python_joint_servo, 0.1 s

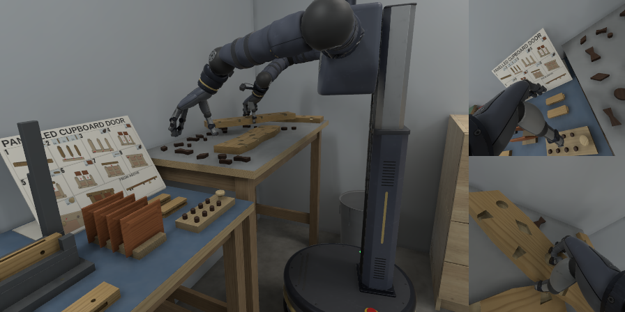R joints 87 48 -112 124 41 -95 127, 470 -245 908, 3 -4 -100, 72 -69 5, 53, tips 13 7 125, 20 42 64, 2 109 125, -14 107 121, -21 38 55. L joints 52 88 -63 122 58 -53 44, 470 384 971, 0 0 -100, -100 0 0, 96, tips 15 12 123, 21 -106 124, 4 -106 125, -13 -107 122, -28 -104 102. Torso joints 724. Base. Camera 92 1173 1133, 30 -91 -27, -95 -30 -5
right.servo_j([1.515, 0.844, -1.956, 2.169, 0.720, -1.652, 2.211])
right.gripper.move(0.053)
right.move_thumb(0.013, 0.007, 0.125)
right.move_index(0.020, 0.042, 0.064)
right.move_middle(0.002, 0.109, 0.125)
right.move_ring(-0.014, 0.107, 0.121)
right.move_little(-0.021, 0.038, 0.055)
left.servo_j([0.911, 1.531, -1.092, 2.123, 1.018, -0.921, 0.771])
left.gripper.move(0.096)
left.move_thumb(0.015, 0.012, 0.123)
left.move_index(0.021, -0.106, 0.124)
left.move_middle(0.004, -0.106, 0.125)
left.move_ring(-0.013, -0.107, 0.122)
left.move_little(-0.028, -0.104, 0.102)
torso.move(0.724)
base.move(0.000, 0.000, 0.000)

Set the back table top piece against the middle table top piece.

right.servo_j([1.533, 0.763, -1.966, 2.160, 0.677, -1.576, 2.105])
right.gripper.move(0.038)
right.move_thumb(0.010, 0.049, 0.116)
right.move_middle(0.004, 0.090, 0.127)
right.move_ring(-0.012, 0.083, 0.124)
left.servo_j([0.902, 1.535, -1.081, 2.126, 1.021, -0.920, 0.770])
